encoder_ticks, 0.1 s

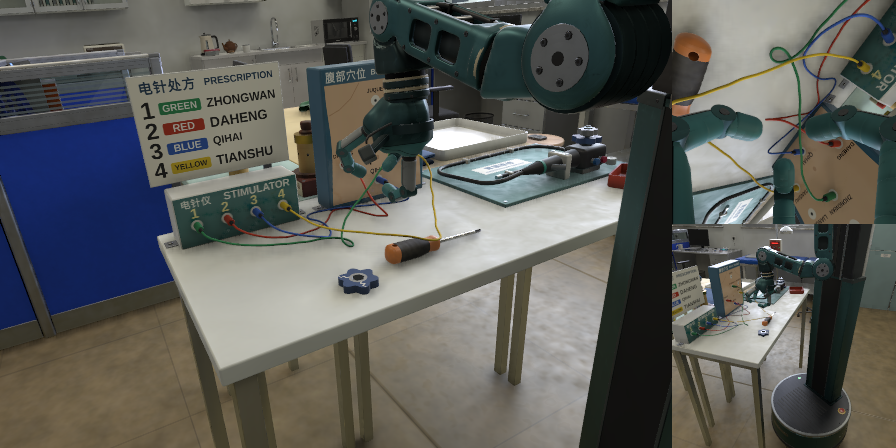R joints 55 -14 120 0 -113 3, 243 -233 119, 30 -47 -83, 45 -70 56, 39, tips 0 -28 137, 24 14 137, -24 14 137. Torso joints 814. Base. Camera 231 481 348, 11 -92 -39, -99 -8 -7
2668,1892,3415,2053,766,2079,39,0,-28,137,24,14,137,-24,14,137,814,0,0,2048

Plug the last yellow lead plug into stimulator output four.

done
